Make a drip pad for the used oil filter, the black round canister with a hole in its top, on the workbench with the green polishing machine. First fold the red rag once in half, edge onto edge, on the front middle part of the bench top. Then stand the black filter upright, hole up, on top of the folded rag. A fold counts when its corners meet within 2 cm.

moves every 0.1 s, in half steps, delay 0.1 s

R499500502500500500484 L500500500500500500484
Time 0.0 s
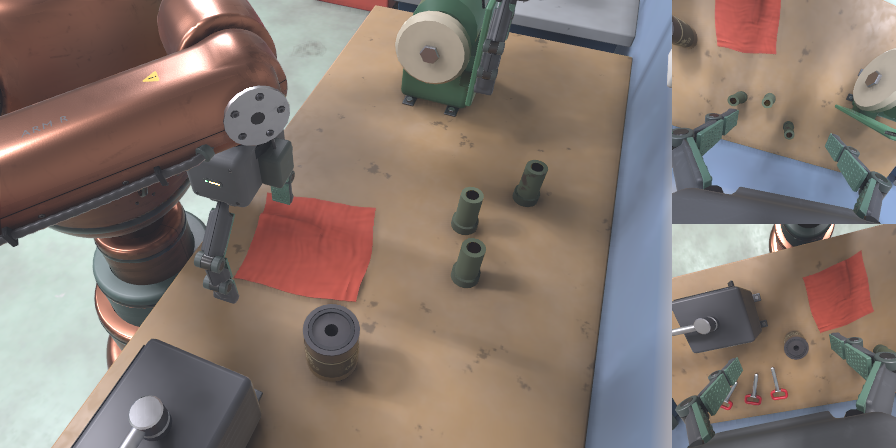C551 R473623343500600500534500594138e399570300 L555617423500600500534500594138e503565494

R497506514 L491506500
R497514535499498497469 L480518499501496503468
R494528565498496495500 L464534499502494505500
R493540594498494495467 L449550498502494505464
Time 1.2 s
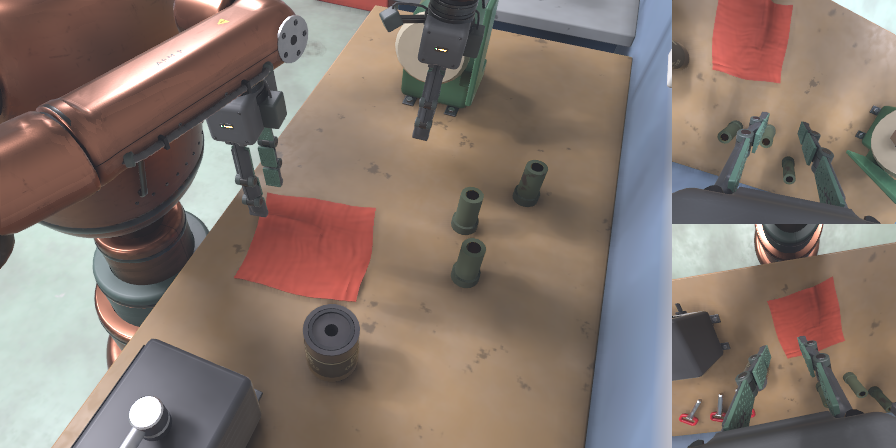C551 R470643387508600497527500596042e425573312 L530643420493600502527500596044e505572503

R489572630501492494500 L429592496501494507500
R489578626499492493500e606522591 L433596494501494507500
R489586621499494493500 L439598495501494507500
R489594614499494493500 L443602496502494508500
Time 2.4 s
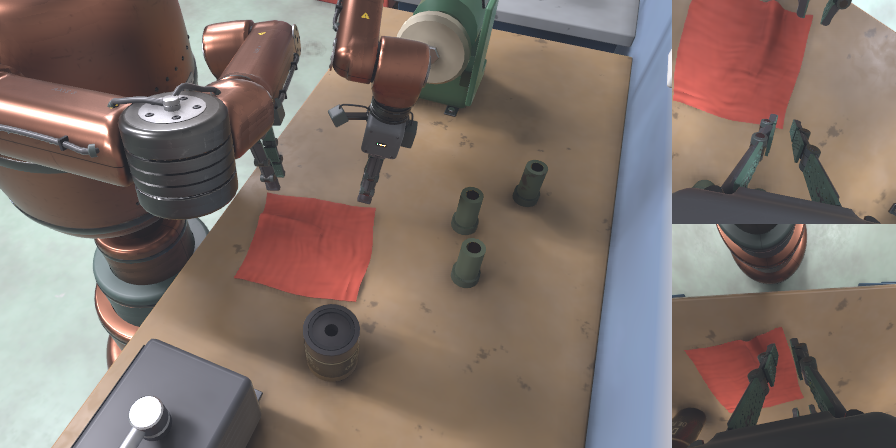C551 R467680427515599497519500598025e459591346 L511680418485599503519500598025e509588501

hold
hold
R500502500 L500502500
R499516497 L499514497
R501532494 L501530494
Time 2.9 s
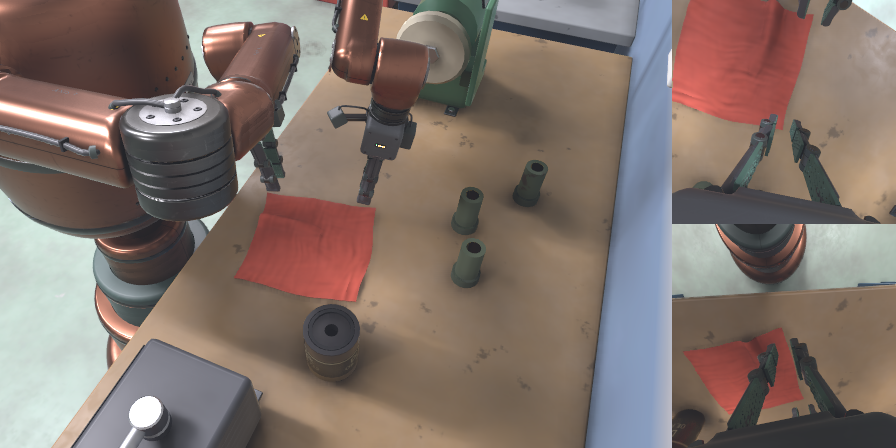C551 R467680427515599497519500598025e459591346 L510680418485599503519500598026e509589501

R501544494500498500500 L501544494500498500500
R500546496 L501546494
R501540498 L499540497
R498532499 L500532500
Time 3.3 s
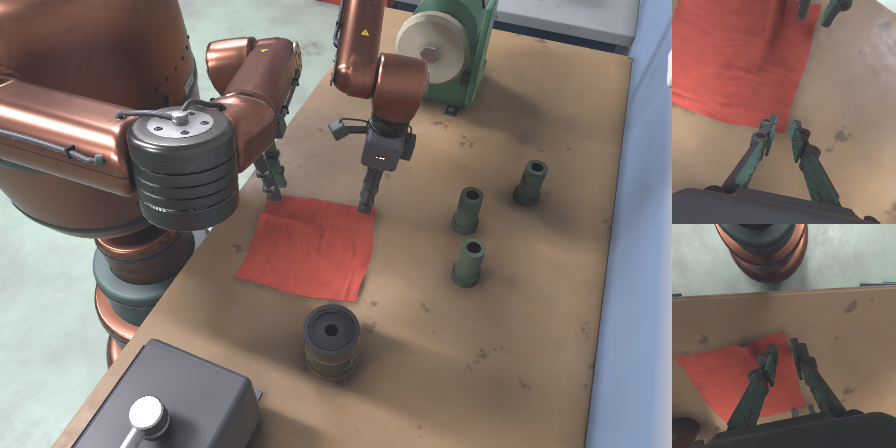C551 R467687426515599497519500598025e459595346 L511687417484599503518500598025e509593500

R500524500 L500522500
R497516501 L500516500
hold
hold
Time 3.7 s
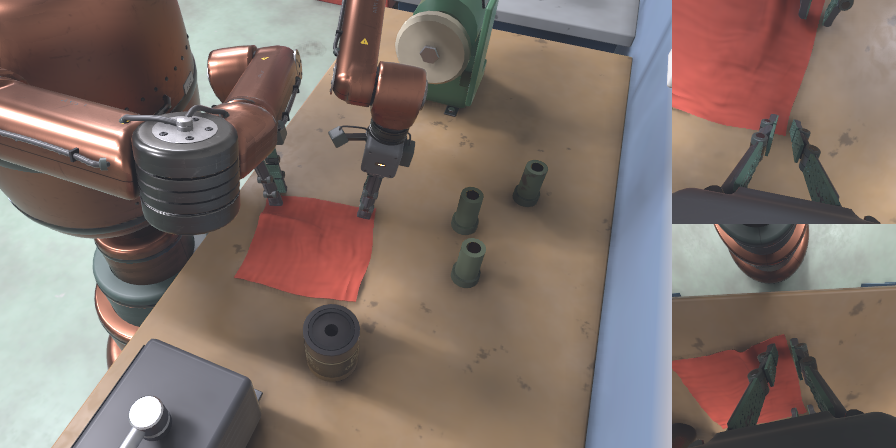C551 R467689426515599497518501598025e459597346 L511689417485599503518500598025e509594499

R500510500 L499510502
hold
hold
R499508497503500499494 L498508499502500501494
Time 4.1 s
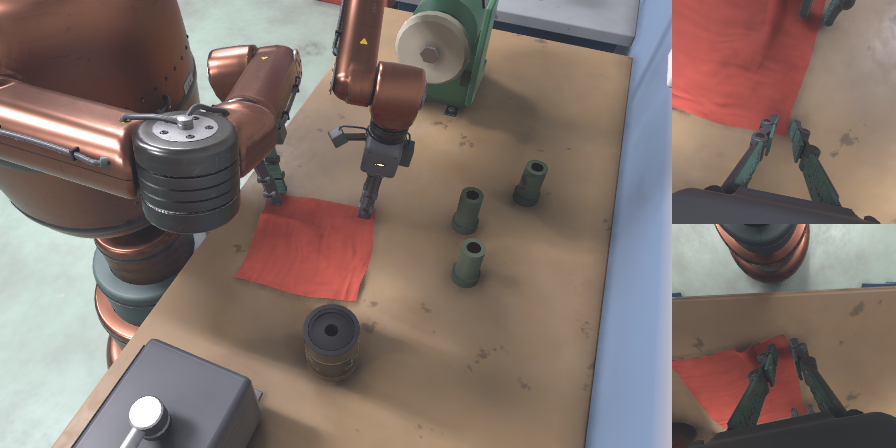C551 R467689426515599496518501598025e459597346 L511689417485599502518501598025e509594500

R499506493503500499488 L499506497502500501487
R499506490 L498506495
R499506490502500501489 L497506494502500501491
R499506490 L498506492502500501496
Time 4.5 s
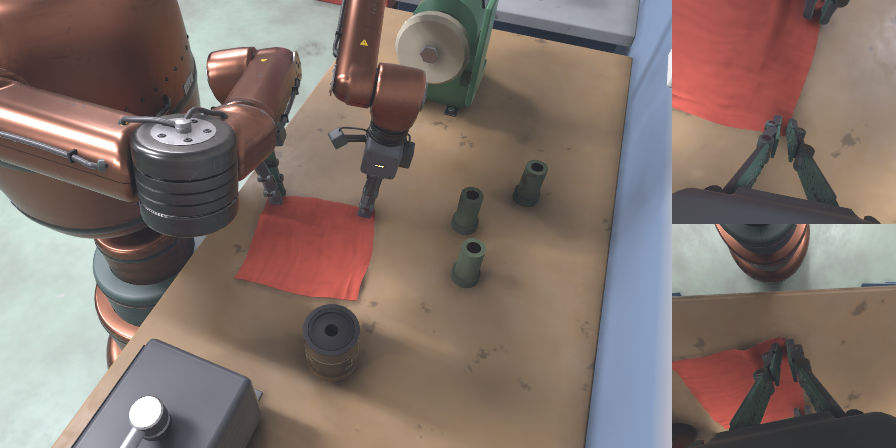C551 R467690425515599497518500598008e459597345 L510690416485599502518501598009e509595499

R498506492 L498506492502500501495
R499508490500500500495 L498506492
R499508490 L497506494
hold
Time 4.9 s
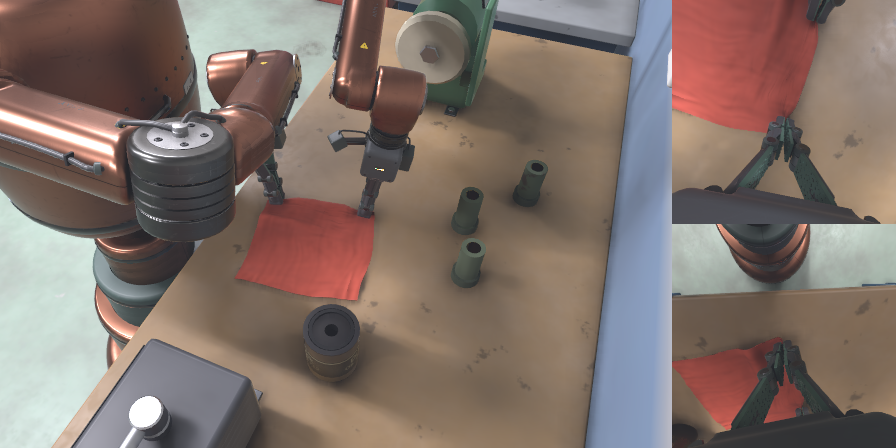C551 R467690424515599497518500598002e458597344 L510690415484599503518500598002e509595497

hold
hold
R499488490 L498488495e498486495
R495466484 L496466486
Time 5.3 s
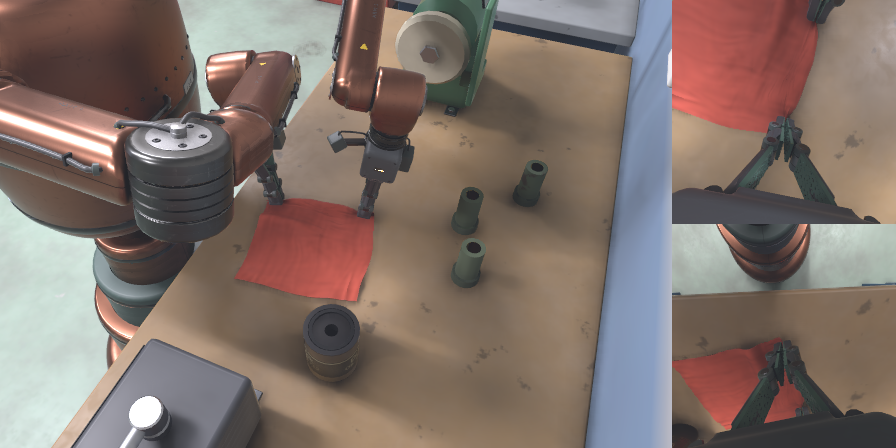C551 R466690424515599497518500598002e458597343 L510690415484599503518500598002e509595497

R494434469 L494434469
R490408456 L489408453
R485400431 L485400431
R481410408500500500500 L481410408
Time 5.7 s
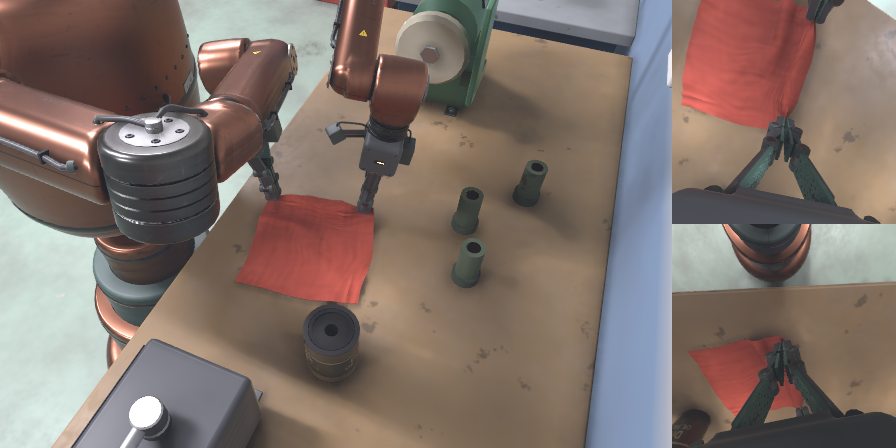C551 R465678417515599497518500598002e453588336 L509678409484599503518500598002e509589493

R478442388e408450396 L479440391e483476400
R477474383 L477472383
R479500396 L479500396
R483512418 L483512418
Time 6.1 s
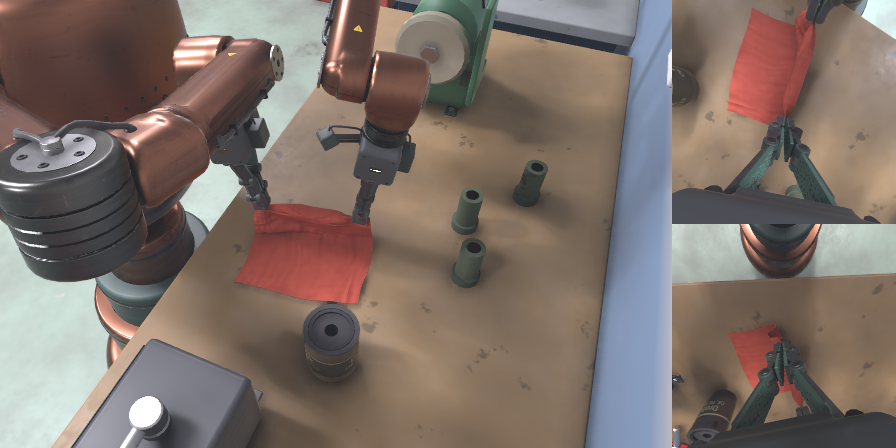C551 R462671400516599498518499598002e438582319 L506671391484599503518500598002e506587476

R489512449 L489512449
hold
hold
hold
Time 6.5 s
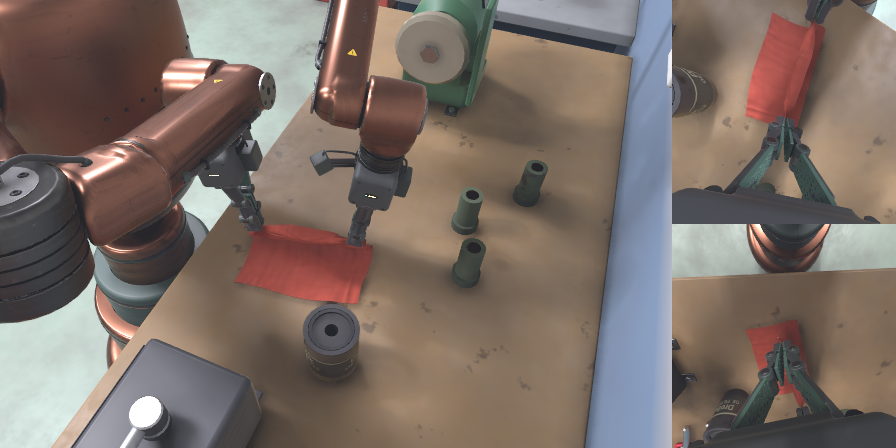C551 R461673394515599497518500598002e433583314 L505673385484599503518500598002e504589470

L500500500498500499500
hold
hold
hold
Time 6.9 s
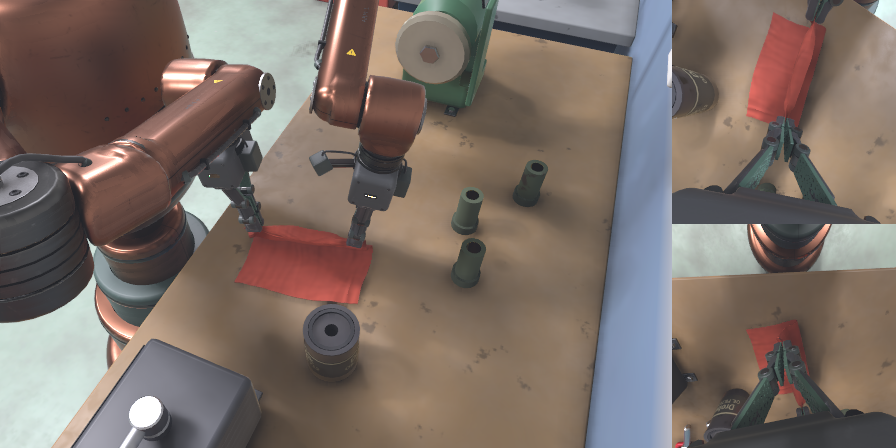C551 R461673394515599497518500598002e433583314 L505673385485599503518500598002e504589470

R496510482 L496510482
R492522464500502500500 L490522463
R485536447 L486534445500502500500
R485544440500504500500 L484542437
R484550441 L485550440500504500500
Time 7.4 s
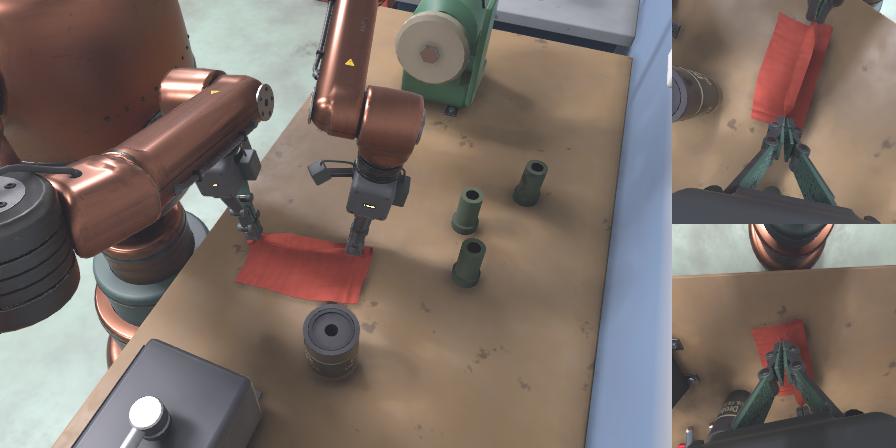C551 R460676388515599497519500598002e427585309 L503676379484599503519500598002e502592463

R485554447 L486556445e472536435
R488554455 L488556455
R489550465500502500510 L490550463499502497510
R493534476 L493534476
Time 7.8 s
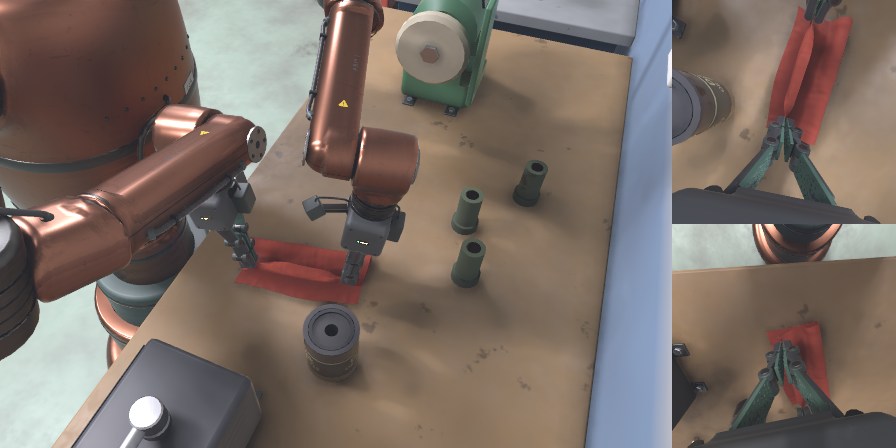C551 R458685380515599497520500598002e421590305 L501685371484599504520500598003e498598454

R496516486500502500522 L496516486498500499520
R498502495 L499502493
R497498496500500500521 L500498496500500500516
R497496496
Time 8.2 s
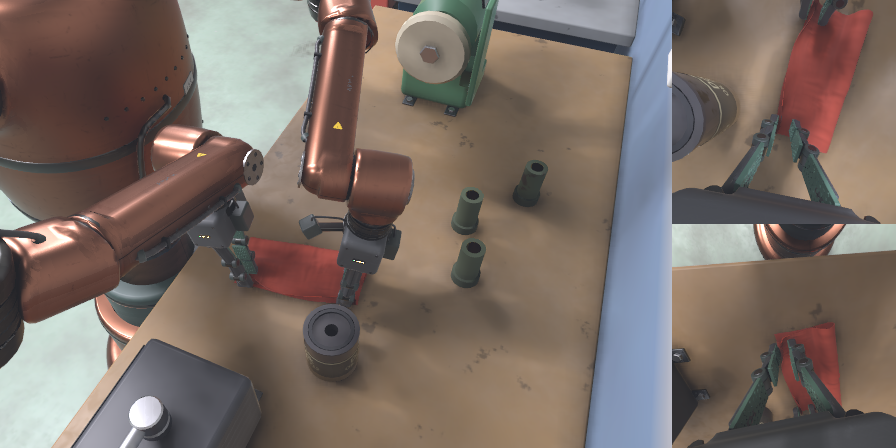C551 R457688377515599497521500598026e419591304 L501688368484599503520500598026e497600452

R498498495 L497498496
hold
hold
L500498500
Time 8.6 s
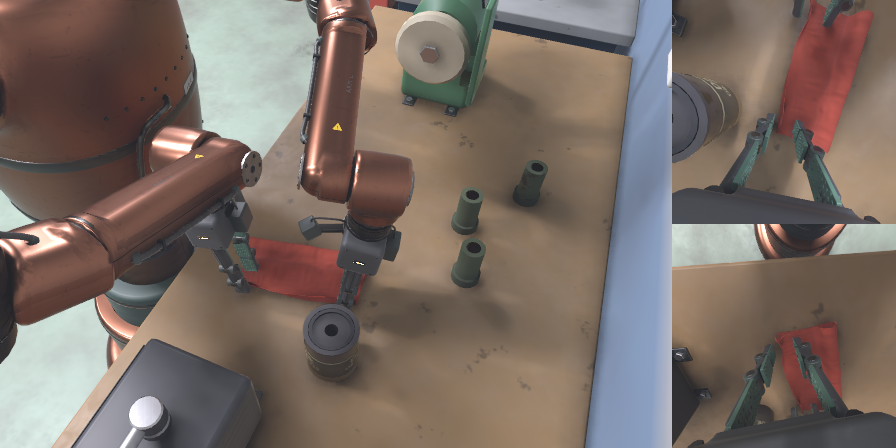C551 R457687377515599497521500598034e418590303 L501687368485599504521500598034e496600451

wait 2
R498476499 L500484500498500499500
R497450496500500500504e483466498 L500466500499500497500
R496416491e468440496 L500442500498500495500
R494392486498500499509e453430491 L499424502498500492507
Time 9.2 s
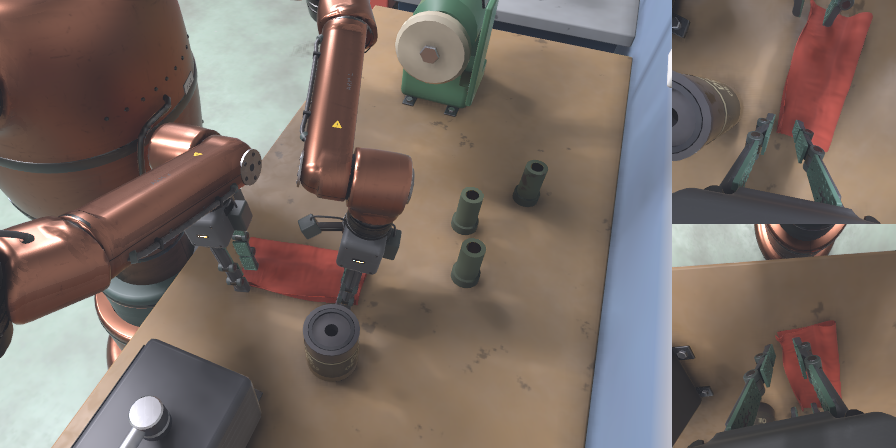C551 R457683376515599497521500598037e416586303 L501685367485599503521500598034e497597452

R488378471e427428483 L499408502499500490500
R481376456500500500509e400434478 L499398502499500490532
R471388432 L497392501499500490500
R462406411499500502510 L490394501499500490540
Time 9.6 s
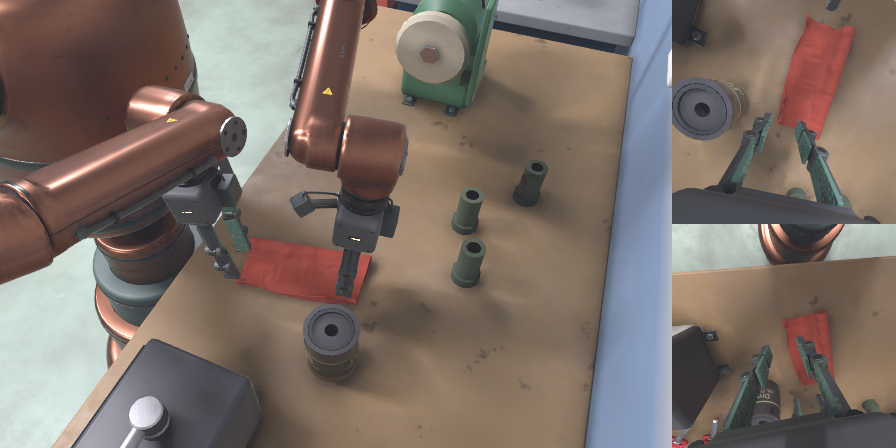C551 R455665372516599497521500598050e402575299 L501671368491600502521500598051e497587454

R457426395 L470418509499500490536
R453442389499500502506 L450444516499500490540
R458456400 L439472520499500490540e499454522
R465468418 L445486518499500490534e499466518
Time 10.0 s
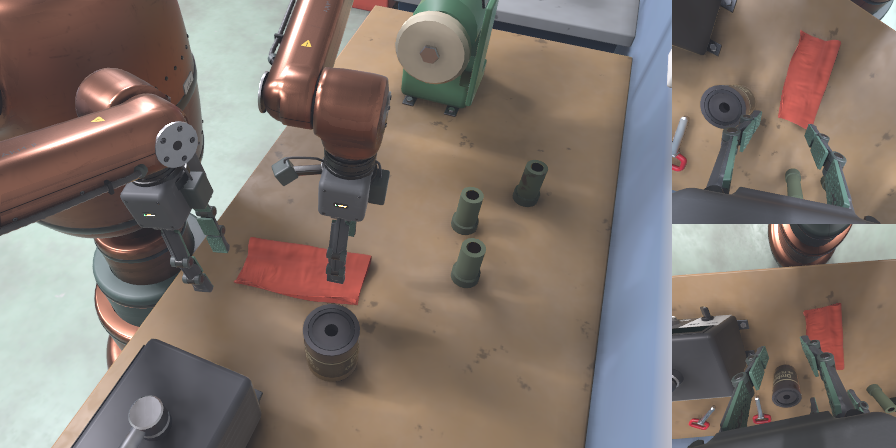C551 R449653356515599497521500598060e377572296 L496658369496600501521500598087e497578458

R477480446 L461496513e497474510
L480500507499500497500e499490502
L494500503
hold
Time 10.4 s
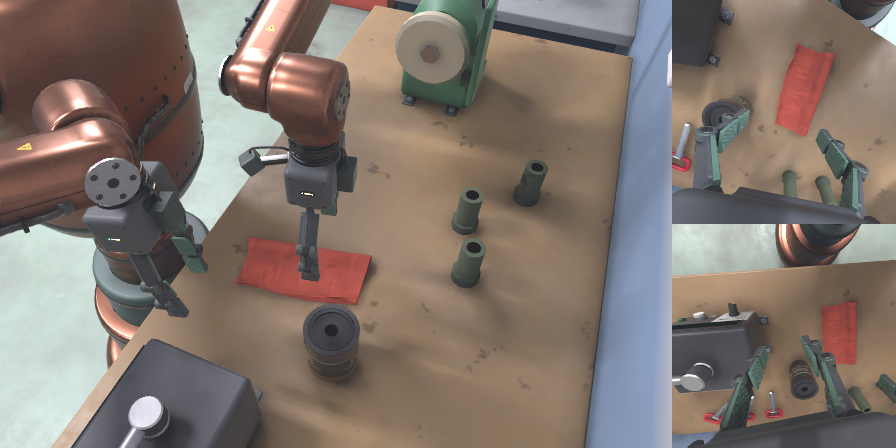C551 R445650347515599497521500598060e367572296 L490657371500600500521500598116e497575459

hold
hold
L501502480
L507504458
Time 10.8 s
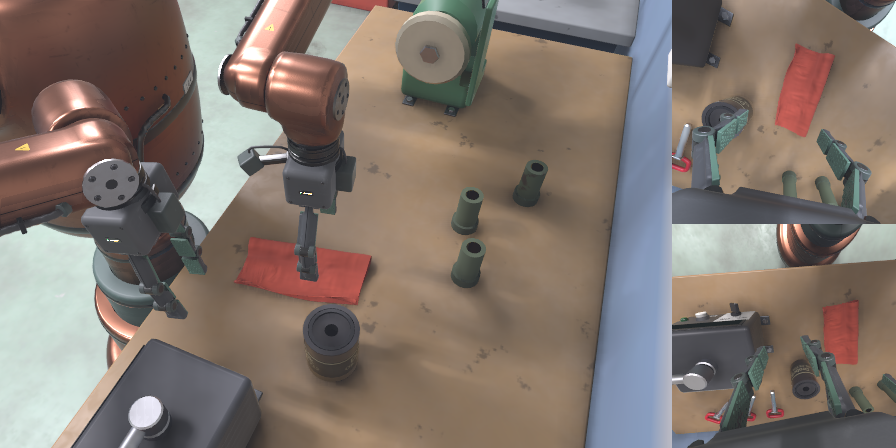C551 R445650347515599497521500598060e367572296 L490657370500600500521500598116e497576459

L510506426
L514508403
L513508387
L514508385
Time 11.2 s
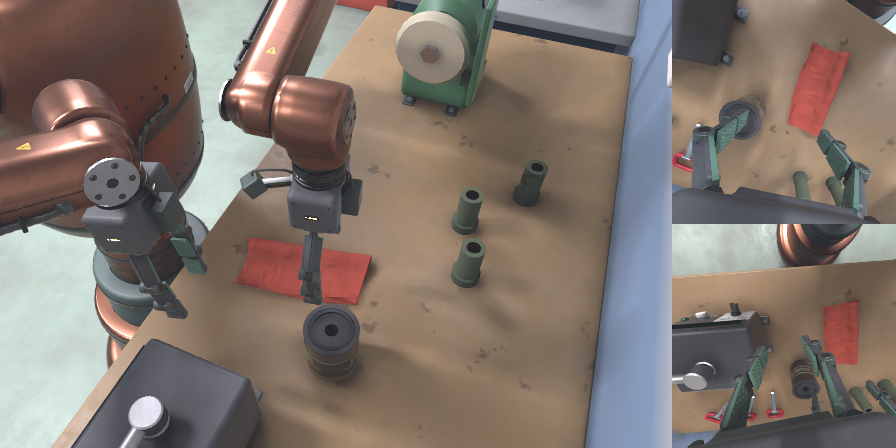C551 R445650347515599497521500598060e368572296 L492658357499600501521500598116e491580446

L513508396
L512506415
L507504445
hold
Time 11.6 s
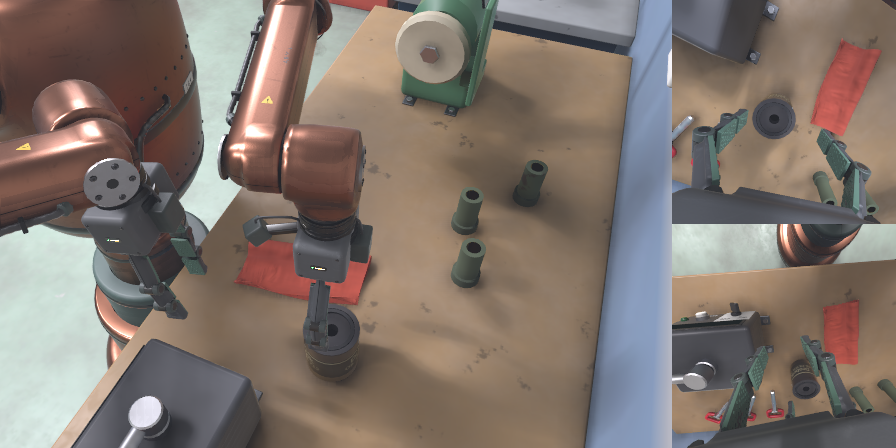C551 R445650347515599497521500598060e368572296 L494660343499600501521499598116e479587430

hold
hold
hold
hold
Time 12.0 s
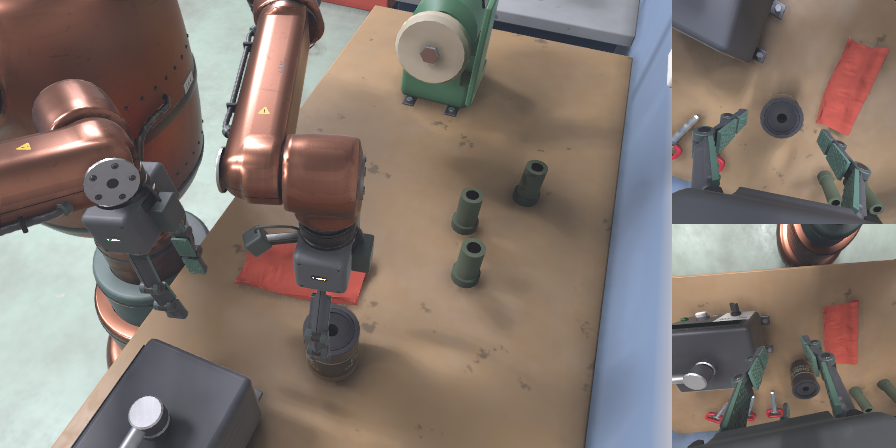C551 R445650347515599497521500598060e368572296 L494660341500600500521500598116e477587429

L499520497
L500542496500500500495
L500568496e493534492
L500582496500500500488
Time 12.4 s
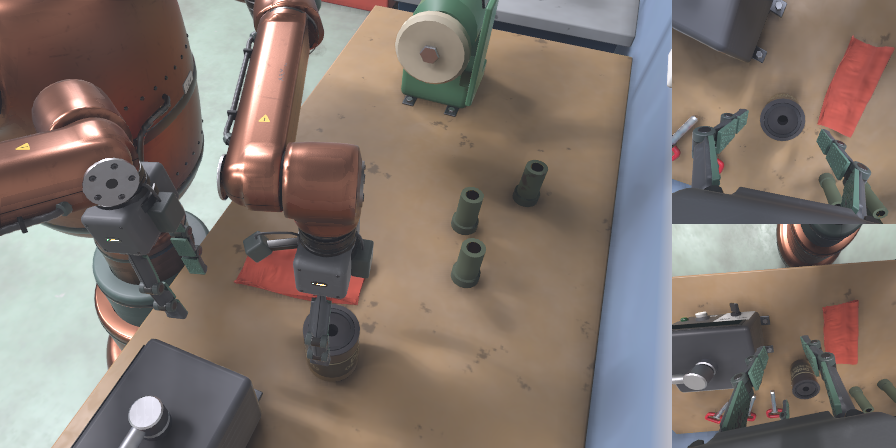C551 R445650347515599497521500598060e368572296 L494665341500600500521500598111e477590428

L501580498
L498568499
L500544500
hold
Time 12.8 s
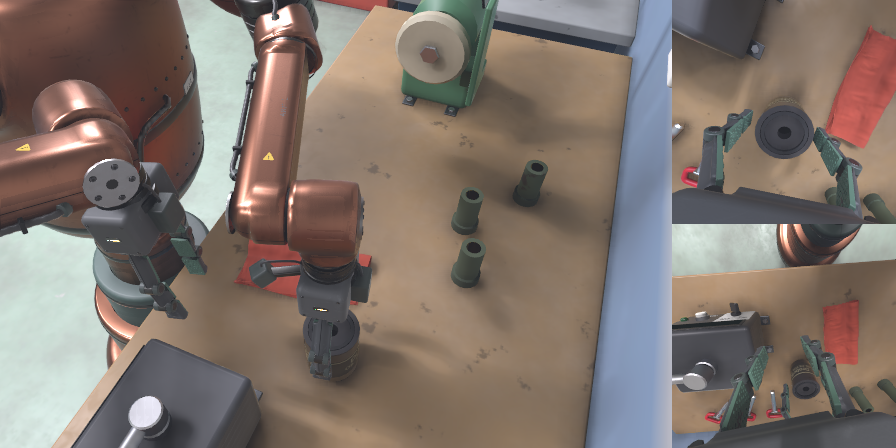C551 R445650347515599497521500598060e367572296 L494676340500600500521500598104e476597427

hold
L499502502498500499460
L499500502500500500460
L501500503500500500460
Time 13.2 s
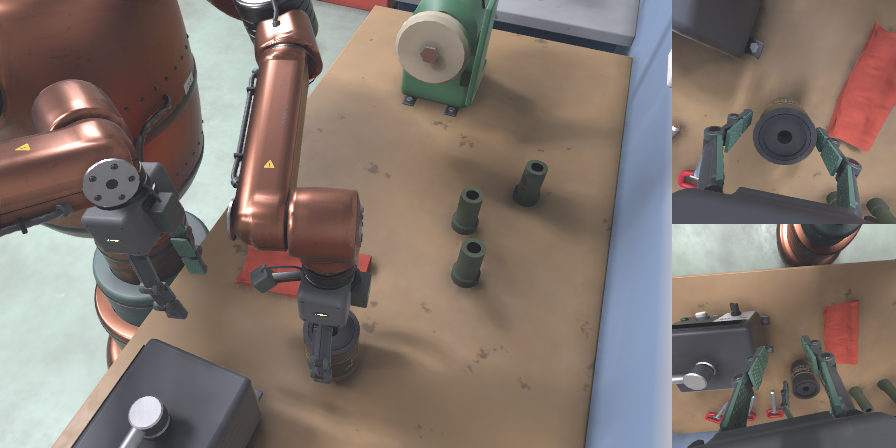C551 R445650347515599497521500598060e367572296 L494677340500600500521500598099e476597427

L499500502500500500461
hold
hold
L500498500
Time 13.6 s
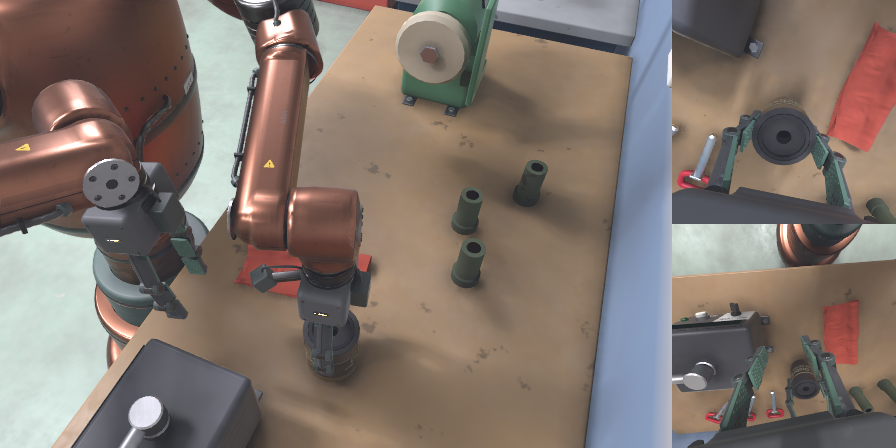C551 R445650347515599497521500598060e367572296 L494677340500600500521500598078e476597427

hold
hold
hold
hold
hold
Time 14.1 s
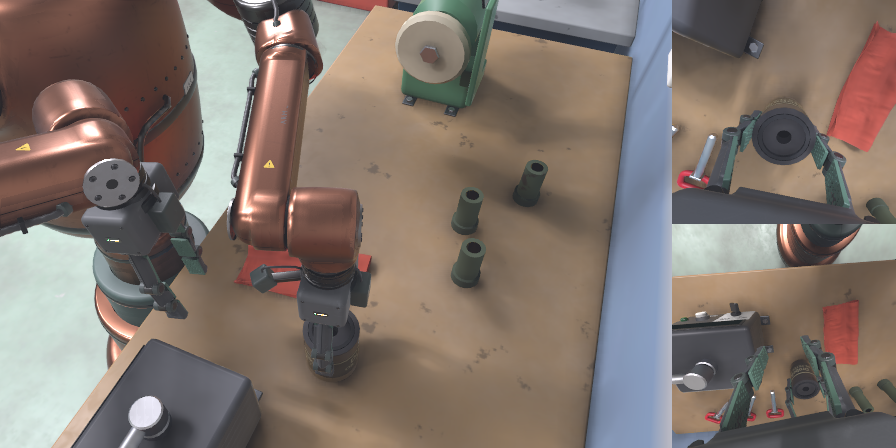C551 R445650347515599497521500598060e367572296 L494677340500600500521500598077e476597427

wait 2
L501478503
L498460508
L492444532
L483440561e563434568
L472452594e583428599
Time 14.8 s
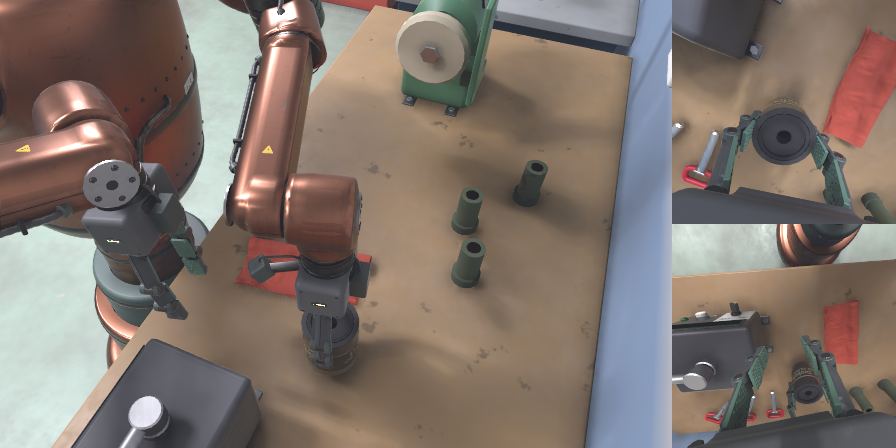C551 R445650347515599497521500598060e367572296 L493671343501600500521500598077e481592432

L466470618e585434612
L460486633e581448616
L458494637e569456617
L457496634e557462610
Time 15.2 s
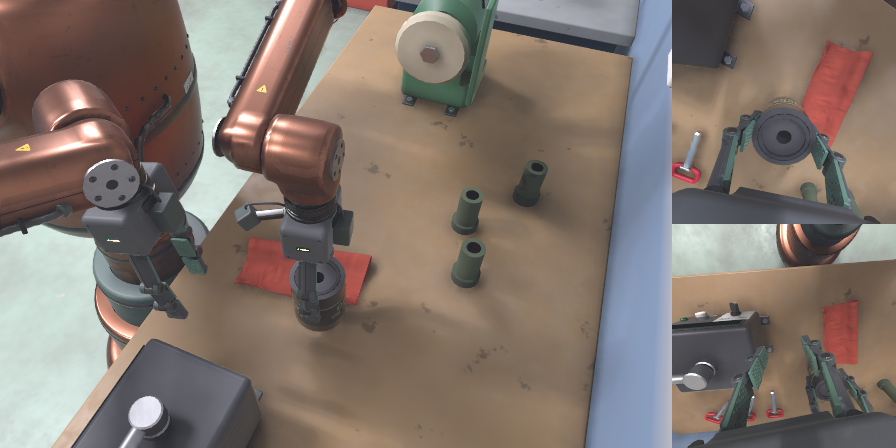C551 R445650347515599497521500598060e367572296 L488668362501600499521501598077e494582450

R499498502 L460496624e544466599
L466496605e533476582
L474498582e523482562
L483498552e513488539
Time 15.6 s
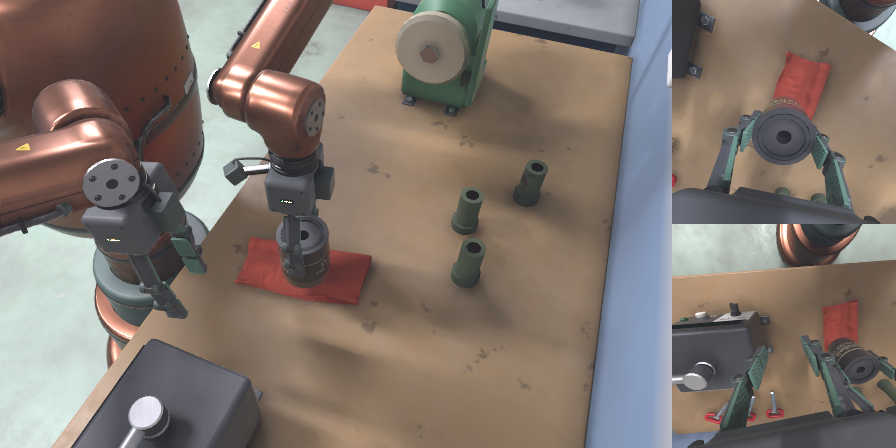C551 R445650347515599497521500598060e367572296 L482667379500600499521501598077e500578464

hold
hold
hold
hold
L500510500
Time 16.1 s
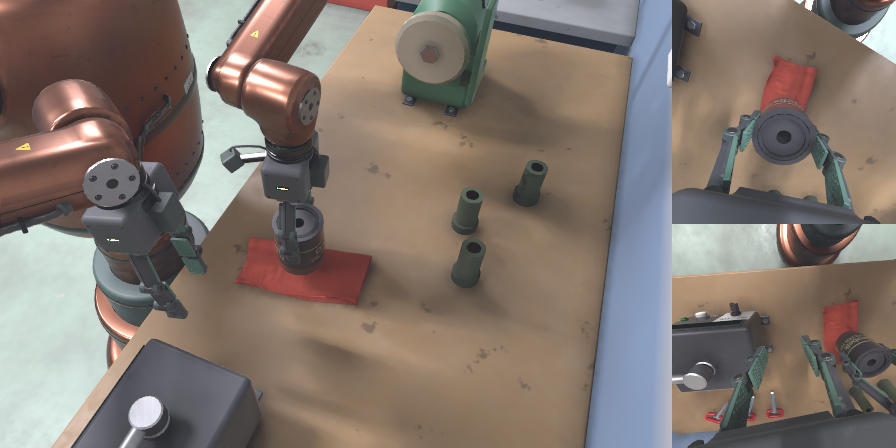C551 R445650347515599497521500598060e368572296 L481668382500600500521500598077e501577467

L499524497
L499538497
L499540497
L498536499
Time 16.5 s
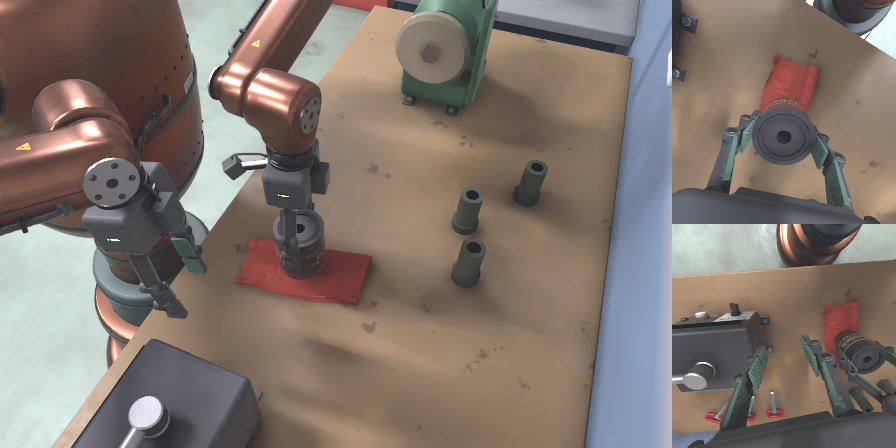C551 R445650347515599497521500598060e368572296 L481672382500600500521500598077e501580466

L498530499500500500531
L498518499
hold
L499506502
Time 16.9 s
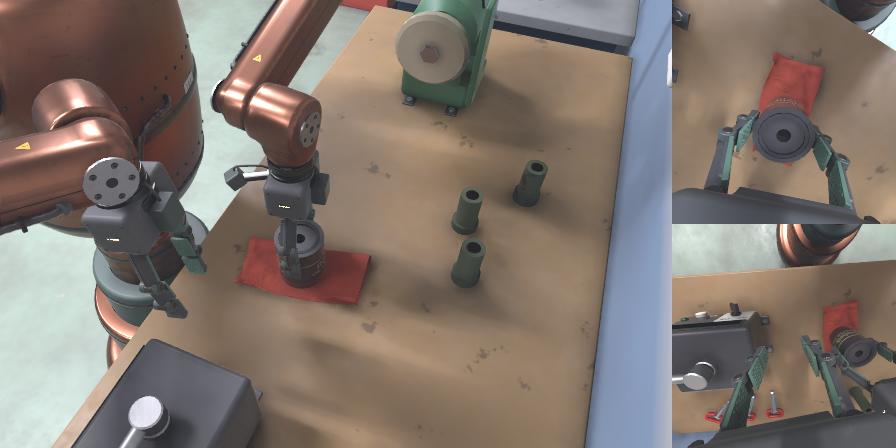C551 R445650347515599497521500598060e368572296 L481676382500600500521500598092e501582465

hold
hold
hold
hold
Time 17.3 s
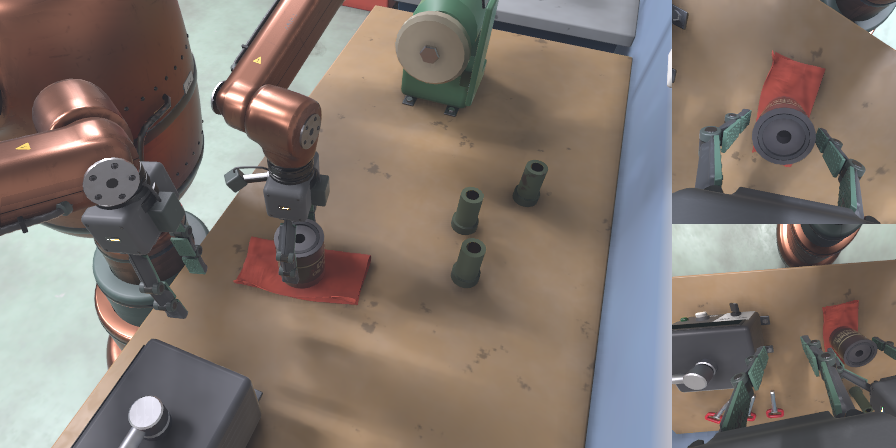C551 R445650347515599497521500598060e368572296 L481677382500600500521500598108e501583465

L500478500
L500454500
L500422500e493452512
L500400504e491442516
L503384515e491430529
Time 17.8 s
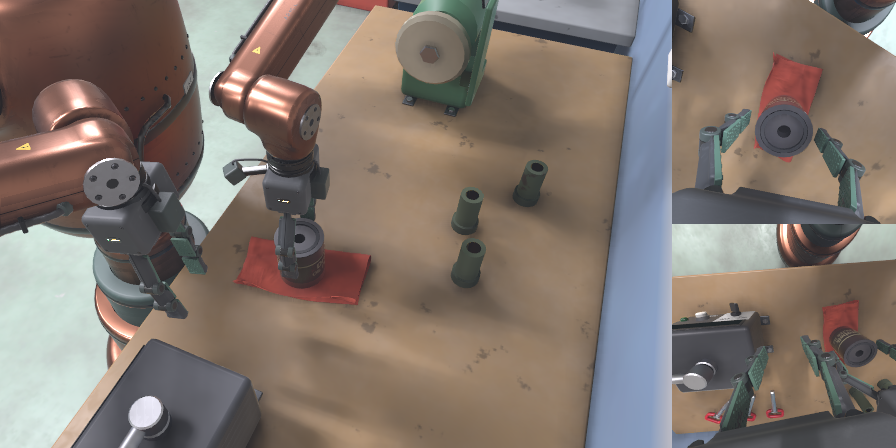C551 R445650347515599497521500598060e368572296 L481669382500600500521500598108e501577466

L511380531
L520388552
L525402568
L524420570
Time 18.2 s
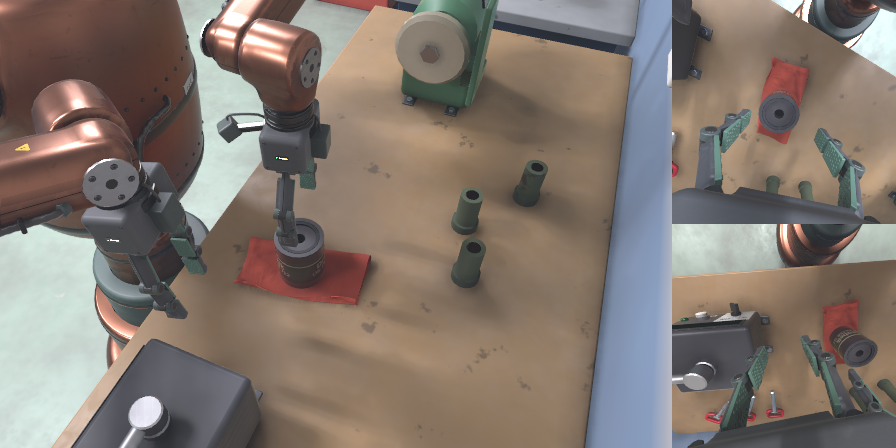C551 R445650347515599497521500598060e367572296 L483651387500600500521500598108e500567475

L521438559
L513462539
L507480520
hold
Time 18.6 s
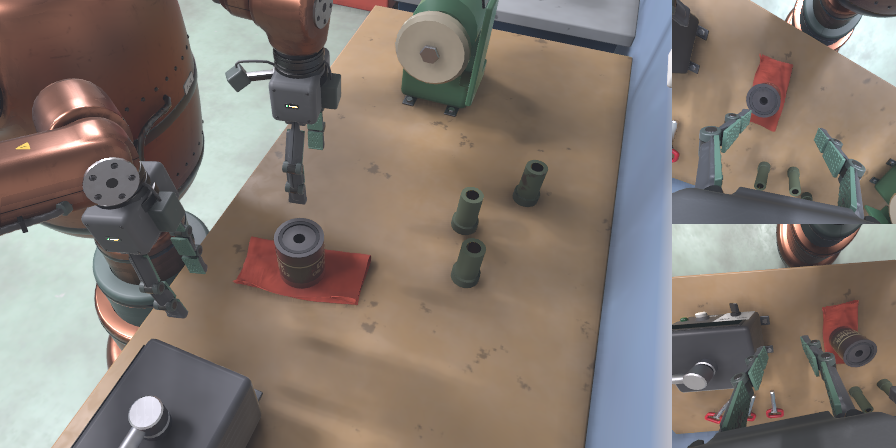C551 R445650347515599497521500598060e367572296 L486642395500600500521500598108e501563484

hold
hold
hold
hold
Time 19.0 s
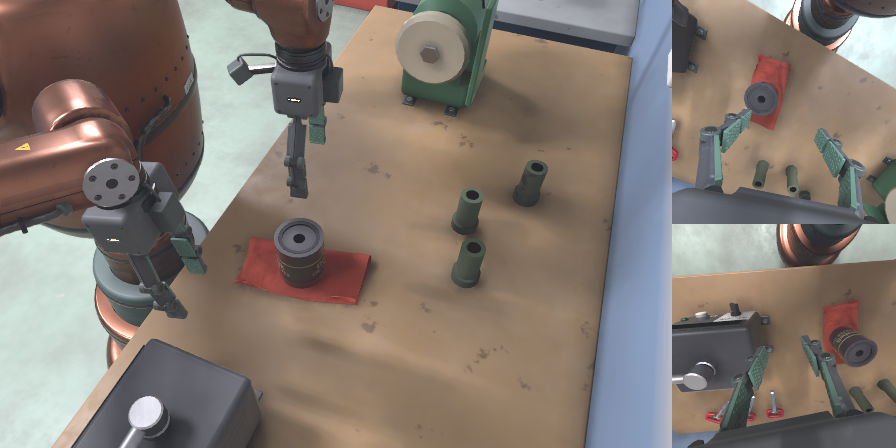C551 R445650347515599497521500598060e367572296 L486642396500600500521500598108e501563484

hold
hold
hold
hold
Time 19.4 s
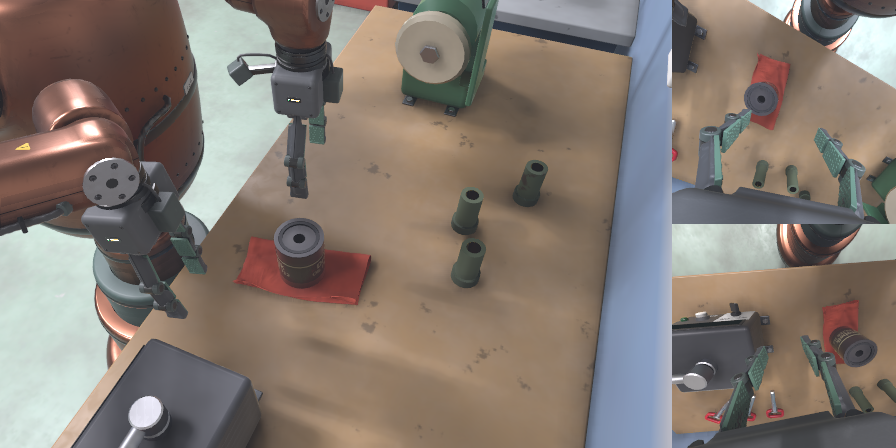C551 R445650347515599497521500598060e367572296 L486642396500600500521500598108e501563484

hold
hold
hold
hold
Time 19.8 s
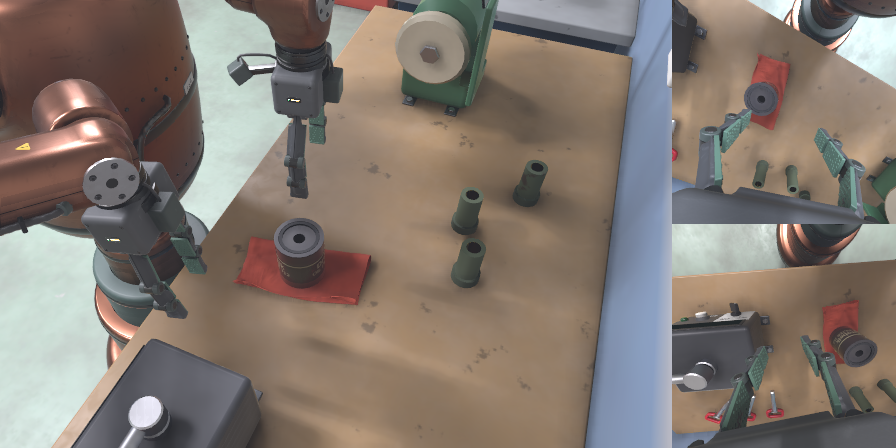C551 R445650347515599497521500598060e367572296 L486642396500600500521500598108e501563484

done
